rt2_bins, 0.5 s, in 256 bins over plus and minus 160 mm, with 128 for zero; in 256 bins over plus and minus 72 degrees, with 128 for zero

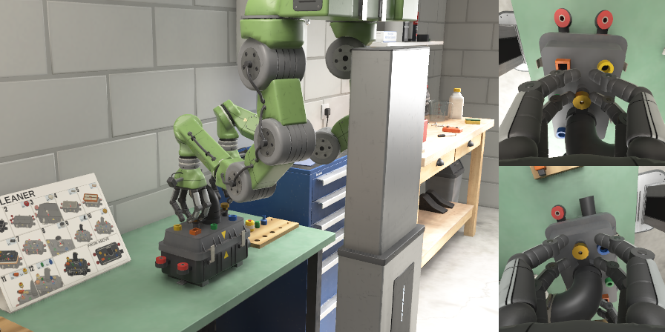R 427 -107 988, 0 0 -100, -98 18 0, 33, tips 18 -24 146, 18 24 147, -18 25 146, -18 -24 146. L 431 68 965, 0 0 -100, 100 2 0, 10, tips 19 16 143, 18 -10 142, -18 -17 146, -18 19 146. Base. Camera -584 1255 1480, 55 -80 -23, -82 -57 1

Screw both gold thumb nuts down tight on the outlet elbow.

0 128 127 128 128 128 128 189 128 128 128 128 128 128 128 128 128 128 128 128 128 127 131 128 128 128 255 128 102 112 128 162 103 128 161 100 128 94 100 128 128 128
